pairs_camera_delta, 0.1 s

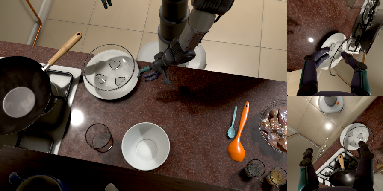R -134 -309 964, 6 37 93, 56 76 -34, 83, tips 0 -50 96, 8 49 97, -8 49 97. L 0 -60 1026, -66 42 62, -71 -10 -69, 22, tips 0 17 96, 8 -16 97, -8 -16 97. Camera 1034, -6 -37 -93

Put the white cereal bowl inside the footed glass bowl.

R: position x=+0 y=+0 z=+0 | L: position x=+14 y=+30 z=-16 rotation rx=+0.1 ry=-1.8 rz=-8.4 grip=-1 thumb thumb_x=+0 thumb_y=+0 thumb_z=+0 index index_x=+0 index_y=+0 index_z=+0 middle middle_x=+0 middle_y=+0 middle_z=+0
